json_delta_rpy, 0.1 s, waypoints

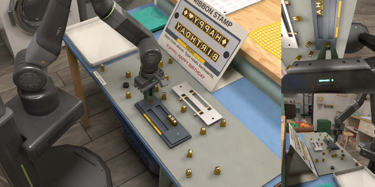R 307 -353 92, 0 1 -100, -96 29 0, 15. Base. Camera -471 -849 1072, 57 39 -72, 56 -83 -1

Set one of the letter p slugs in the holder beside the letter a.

{"arm": {"position": {"x": -2.2, "y": -78.0, "z": 0.2}, "rotation": {"roll": -0.1, "pitch": 0.1, "yaw": -6.5}, "grip": 0.00}, "base": {"forward": 0.0, "left": 0.2, "turn_left": 0.0}}
